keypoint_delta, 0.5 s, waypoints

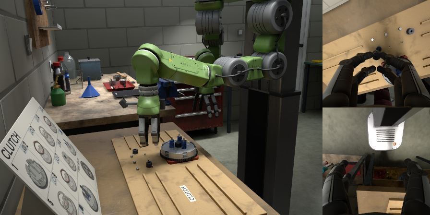R 197 374 1284, 0 100 0, 38 0 -93, 126, tips 18 -74 147, 18 74 147, -18 74 147, -18 -74 147. L -47 326 811, -1 100 -1, 9 1 100, 15, tips 18 15 146, 18 -16 146, -18 -8 144, -18 9 144. Base. Camera 430, -1 26 97, 100 4 0

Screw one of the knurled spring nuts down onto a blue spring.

R500500500500500500500500500 L614482571490500484516500518t500495499i500507498m500500500r500500500 B500500500
